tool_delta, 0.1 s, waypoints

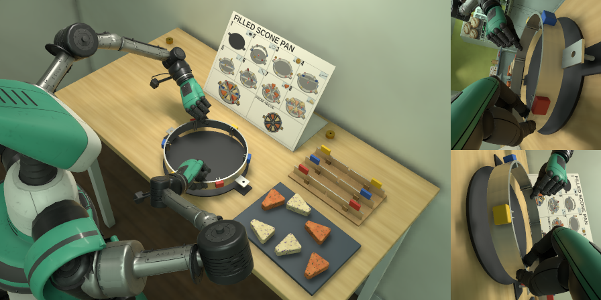R -45 1084 840, 59 79 17, 0 -21 98, 0, tips 16 42 124, 17 53 125, 6 45 63, -10 43 56, -22 42 51. L -48 1080 1096, 59 79 -16, -1 21 98, 0, tips 15 -40 124, 17 -52 125, 6 -45 63, -10 -43 56, -22 -42 51. Base. Camera 2002, 1 75 67, 100 -1 0

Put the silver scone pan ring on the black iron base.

R500500499500500500501t504520491i504478489m500500500r500500500l500500500 L500499499501501499501t507480492i504521489m500501501r500500500l500500500 B500500499
